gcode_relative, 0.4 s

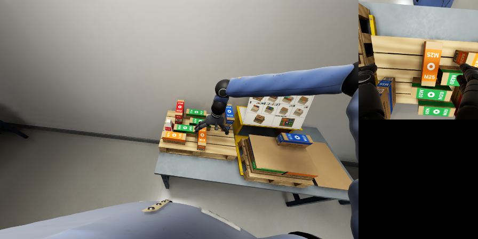R 670 -104 260, 0 -1 -100, -7 100 -1, 152, tips 0 -108 166, 15 106 168, -15 106 168. Base. Camera 134 10 994, 63 13 -77, 20 -98 0

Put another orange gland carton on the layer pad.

G91 G1 X-10.1 Y93.1 Z-9.4
